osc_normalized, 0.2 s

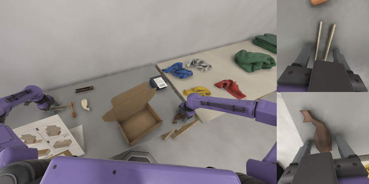R 443 -296 16, 0 0 -100, 91 42 0, 75. L 432 675 16, 0 0 -100, -98 -21 0, 65. Base. Head 4 53. Camera 124 5 700, 60 4 -80, 7 -100 0

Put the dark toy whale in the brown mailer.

[0.000, 0.000, 0.000, 0.000, 0.000, 0.000, -0.59, 0.000, 0.000, 0.000, 0.000, 0.000, 0.000, -0.38, 0.000, 0.000, 0.000, 0.000, 0.000]
